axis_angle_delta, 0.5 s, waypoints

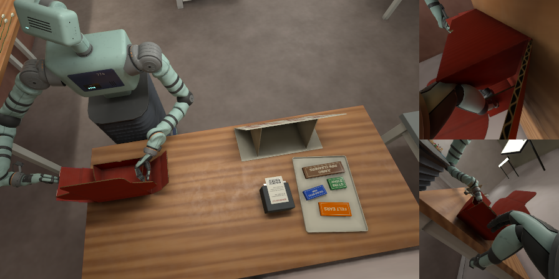R 444 -296 83, 9 50 -86, 16 85 50, 65, tips 12 0 105, 18 78 106, 4 78 106. L 496 117 59, 91 11 -40, -18 98 -13, 0, tips 13 -33 104, 18 -42 105, 7 -44 106. Base. Camera 821 407 1053, -43 3 -90, 16 99 -4

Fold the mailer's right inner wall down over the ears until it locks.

right position: 0.1 6.6 3.5; rotation: -0.93 0.28 -0.25 0.4; gripper: 6.5; thumb: 0.0 0.0 0.0; index: 0.0 0.0 0.0; middle: 0.0 0.0 0.0
left position: 0.2 0.0 -0.5; rotation: 0.18 -0.92 0.35 1.2; thumb: 0.8 -2.9 -1.6; index: -0.2 1.9 -1.1; middle: -0.3 1.1 -0.6
base: 0.0 0.0 0.0
